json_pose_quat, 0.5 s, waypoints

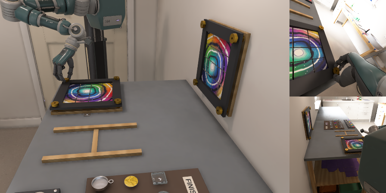R 339 -412 46, 1 0 -100, 17 -98 0, 17, tips 12 32 123, 25 66 125, 4 64 124, -10 43 56, -22 42 51. Base. Camera 1305 -776 452, -66 59 -46, 66 75 2
{"arm": {"position": [0.339, -0.412, 0.046], "rotation": [0.000, 0.996, 0.087, 0.006], "gripper": 0.017, "thumb": [0.012, 0.032, 0.123], "index": [0.025, 0.066, 0.125], "middle": [0.004, 0.064, 0.124], "ring": [-0.010, 0.043, 0.056], "little": [-0.022, 0.042, 0.051]}, "base": [0.000, 0.000, 0.000]}

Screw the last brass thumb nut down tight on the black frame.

{"arm": {"position": [0.339, -0.412, 0.047], "rotation": [-0.001, 1.000, 0.018, 0.006], "gripper": 0.002, "thumb": [0.025, 0.061, 0.110], "index": [0.021, 0.049, 0.120], "middle": [0.005, 0.050, 0.119], "ring": [-0.011, 0.042, 0.056], "little": [-0.021, 0.041, 0.051]}}
